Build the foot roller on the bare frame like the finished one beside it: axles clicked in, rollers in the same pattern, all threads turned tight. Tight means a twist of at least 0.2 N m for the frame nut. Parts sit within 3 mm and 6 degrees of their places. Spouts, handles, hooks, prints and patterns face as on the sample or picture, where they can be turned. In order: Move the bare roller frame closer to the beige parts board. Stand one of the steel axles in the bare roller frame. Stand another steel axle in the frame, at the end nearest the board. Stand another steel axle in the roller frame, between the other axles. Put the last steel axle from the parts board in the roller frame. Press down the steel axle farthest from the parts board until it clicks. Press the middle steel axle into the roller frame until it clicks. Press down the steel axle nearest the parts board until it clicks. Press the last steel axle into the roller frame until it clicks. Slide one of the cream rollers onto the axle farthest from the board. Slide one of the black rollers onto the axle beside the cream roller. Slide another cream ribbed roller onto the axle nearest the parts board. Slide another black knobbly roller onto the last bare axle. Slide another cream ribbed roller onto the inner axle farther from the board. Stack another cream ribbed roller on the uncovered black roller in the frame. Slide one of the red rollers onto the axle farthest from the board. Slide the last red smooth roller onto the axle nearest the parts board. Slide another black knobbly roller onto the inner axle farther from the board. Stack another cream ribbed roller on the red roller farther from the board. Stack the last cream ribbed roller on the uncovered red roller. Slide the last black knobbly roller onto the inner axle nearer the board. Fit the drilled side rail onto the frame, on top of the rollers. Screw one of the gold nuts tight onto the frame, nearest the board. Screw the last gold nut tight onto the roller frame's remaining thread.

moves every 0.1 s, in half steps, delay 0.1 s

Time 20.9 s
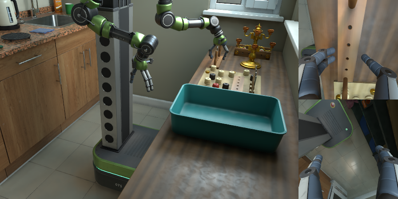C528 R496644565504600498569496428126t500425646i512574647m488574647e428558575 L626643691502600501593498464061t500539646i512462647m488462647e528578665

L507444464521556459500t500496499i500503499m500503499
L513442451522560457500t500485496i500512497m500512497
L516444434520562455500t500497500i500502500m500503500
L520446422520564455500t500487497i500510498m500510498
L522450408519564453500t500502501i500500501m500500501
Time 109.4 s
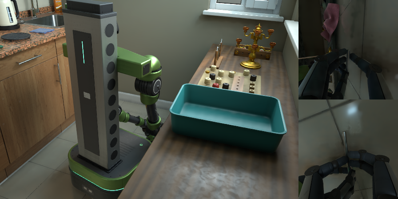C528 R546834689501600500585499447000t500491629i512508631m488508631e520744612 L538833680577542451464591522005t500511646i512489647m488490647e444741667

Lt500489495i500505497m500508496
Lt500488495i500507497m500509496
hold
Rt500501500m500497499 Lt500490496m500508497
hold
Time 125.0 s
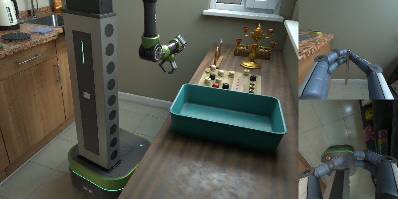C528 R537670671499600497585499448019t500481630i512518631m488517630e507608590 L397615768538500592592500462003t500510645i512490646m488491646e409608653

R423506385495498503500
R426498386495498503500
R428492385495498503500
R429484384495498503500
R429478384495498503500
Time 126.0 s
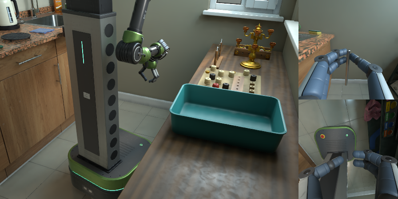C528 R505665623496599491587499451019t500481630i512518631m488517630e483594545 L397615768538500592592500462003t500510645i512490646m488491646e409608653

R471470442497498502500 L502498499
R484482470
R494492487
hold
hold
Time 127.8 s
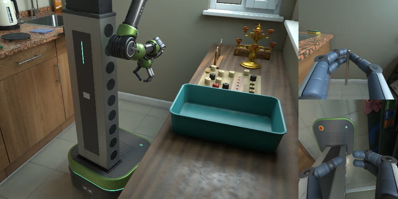C528 R499660610494599489587499451019t500481630i512518631m488517630e477586535 L399615769539500592592500461003t500510645i512490646m488491646e410608654

B500498465
B500498457
B500497450
B500497443
B500496437
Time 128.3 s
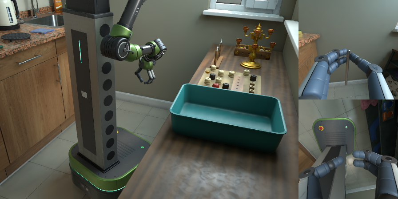C528 R500660603493599489580499440019t500481630i512518631m488517630e468586531 L422615773551500586586500449003t500510645i512490646m488491646e418608658

B499497432
B499496427
B499496423
B500496419
B500496416
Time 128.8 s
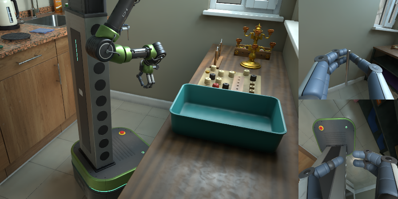C528 R501660589490599492562499422019t500481630i512518631m488517630e452586527 L467615773571500571571500429003t500510645i512490646m488491646e434608662

B500495413
B499495412
B499495412
B499496412
B500496412
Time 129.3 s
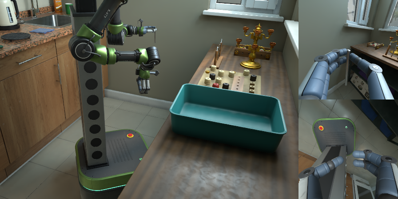C528 R497660572488599495535499407019t500481630i512518631m488517630e431586528 L520615758589500546546500411003t500510645i512490646m488491646e455608662

B500496414
B500495417
B500495420
B500496424
B499497428
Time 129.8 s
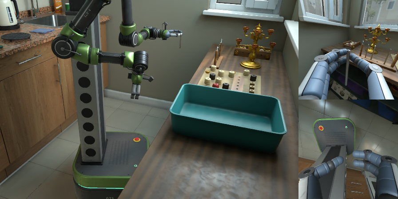C528 R487660558487599499506499400019t500481630i512518631m488517630e412586535 L566615728599500517517500401003t500510645i512490646m488491646e475608656

B499497434
B500497440
B500497446
B500497452
B500497460
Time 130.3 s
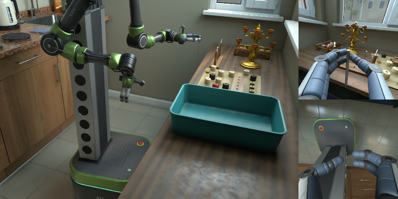C528 R478660549487599502483499402019t500481630i512518631m488517630e399586545 L593615697600500494494500400003t500510645i512490646m488491646e488608648

B500498468
B500499476
B500500483
B500500492
hold
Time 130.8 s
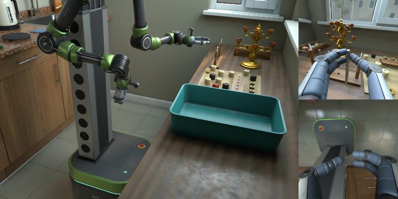C528 R473660546488599503472499404019t500481630i512518631m488517630e394586550 L603615680599500483483500401003t500510645i512490646m488491646e494608642

hold
hold
L508500502500502500500
L520504508500506500500
L543510517500512500500
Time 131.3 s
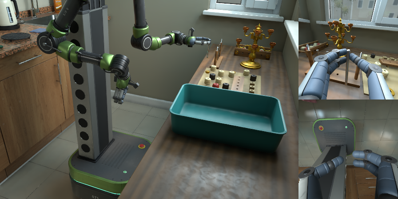C528 R472660546488599503472499404019t500481630i512518631m488517630e393586550 L604615680598500482482500402003t500510645i512490646m488491646e494608643

L561514526500518500500
L574518532500520500500
L577518532500520500500
L563514525501516502500
L543508517501512502500
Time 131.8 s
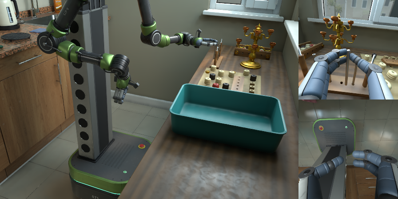C528 R473660546488599503472499404019t500481630i512518631m488517630e393586550 L618619685595499470470500405003t500510645i512490646m488491646e508604656

L522504507
hold
hold
hold
hold
hold
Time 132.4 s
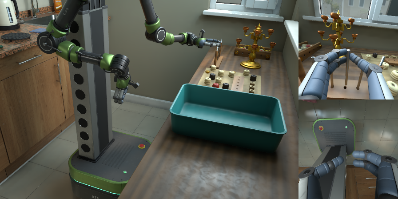C528 R473660546487599503472499404019t500481630i512518631m488517630e393586550 L622620686594500466466500406003t500510645i512490646m488491646e516601663

hold
hold
hold
L496496498
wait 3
L499498498t500492497i500508497m500509497
L501502497
L502506496503500501500
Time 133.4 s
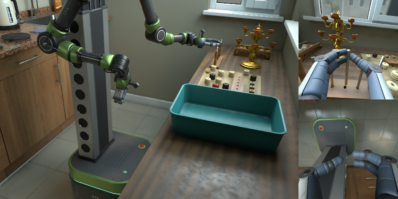C528 R473660546487599503472499404019t500481630i512518631m488517630e393586550 L622620686594500466466500406003t500510645i512490646m488491646e515601663

L502510496
L503512498506500501500
L503512498
L502512499
L499510498
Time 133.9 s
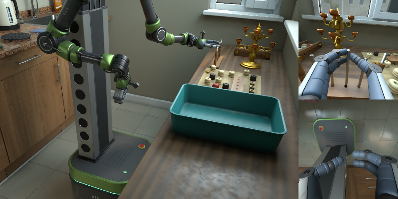C528 R473660546487599503472499404019t500481630i512518631m488517630e393586550 L623623686594501466466502406003t500510645i512490646m488491647e516600663

L499510498
L499510498
L499510498
L498512497
L499498498
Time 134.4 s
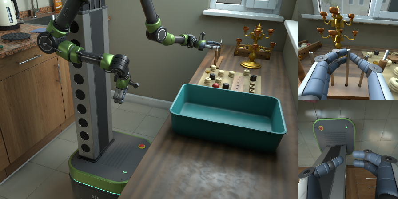C528 R472660546488599503472499404019t500481630i512518631m488517630e393586550 L623624686594501466466503406003t500510645i512490646m488491647e517600664

L499496498
hold
hold
hold
hold
hold
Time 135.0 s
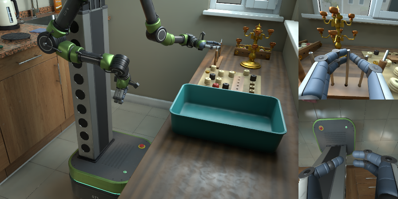C528 R472660546487599503472499404019t500481630i512518631m488517630e393586550 L623624686594501466466502406003t500510645i512490646m488491647e516600663

L498494497501500502500
L498492497504500502500
hold
hold
L497498499501500502500
L497502499
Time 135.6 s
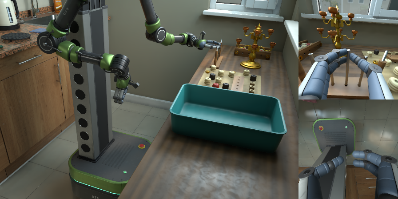C528 R472660546487599503472499404019t500481630i512518631m488517630e393586550 L623624686594503466466503406003t500510645i512490646m488491647e516601663

L497504499
L499508498
L499508498
L499510498
L499510498
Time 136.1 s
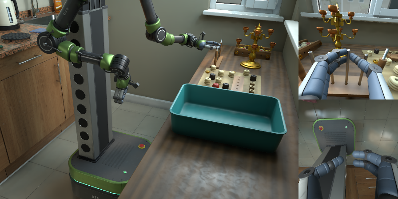C528 R472660546487599503472499404019t500481630i512518631m488517630e393586550 L622625686594504466466503406003t500510645i512490646m488491647e516600663

L499508498
hold
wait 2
Lt500492497i500506498m500508497
Lt500497499i500502499m500503499
Lt500501500i500499500m500499500
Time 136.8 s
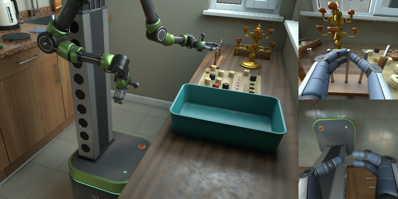C528 R472660546487599503472499404019t500481630i512518631m488517630e393586550 L622627686594504466466503406003t500510645i512490646m488491647e516600663

Lt500502500i500498500m500498500
Lt500503500i500497500m500497500
Lt500504500i500496500m500496500
Lt500507500i500493500m500492500
Li500495501
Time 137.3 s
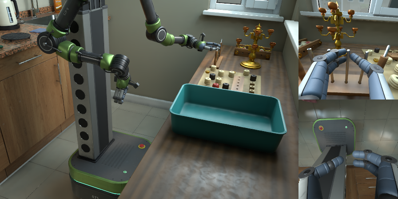C528 R472660546487599503472499404019t500481630i512518631m488517630e393586550 L622627686594504466466503406010t500514645i512487646m488488647e516600663

hold
Lt500502500
Li500499500
hold
hold
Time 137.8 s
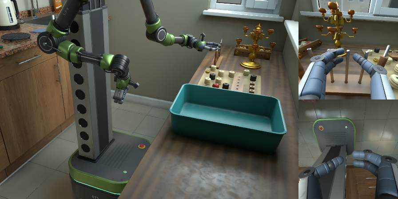C528 R472660546487599503472499404019t500481630i512518631m488517630e393586550 L622627686594504466466503406022t500520645i512482647m488481647e516600663

hold
L499484498
L499468498
L499442498
L499428498
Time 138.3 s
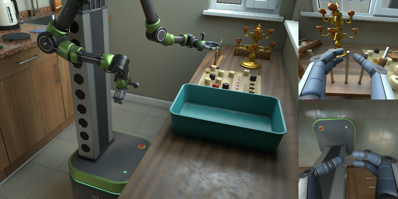C528 R473660546487599503472499404019t500481630i512518631m488517630e393586550 L623625686594504467466503406022t500520646i512481647m488481647e516600663

L499436498494492509500
L498456497488482518500
L497474495480468531500
L497478495473460539500
L498480494468454546500
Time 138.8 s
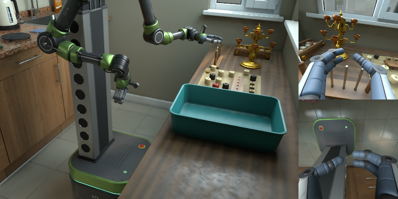C528 R473660546487599503472499404019t500481630i512518631m488517630e393586550 L623614686596511474475495403022t500520646i512481647m488481647e511603658

L498482494466452547500
L499486496466450547500
L501486494467450548500
L502488496466450549500
L502490496466450549500
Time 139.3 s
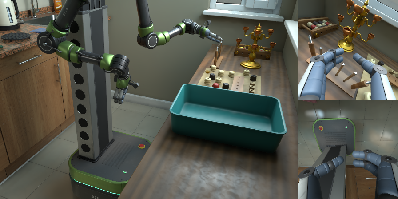C528 R472660546488599503472499404019t500481630i512518631m488517630e393586550 L623612686591542502515471405022t500520646i512481647m488481647e503606648

L502492496466450549500
L502494496467450548500
L503496498467450548500
L503500498466450549500
L504502499466450549500
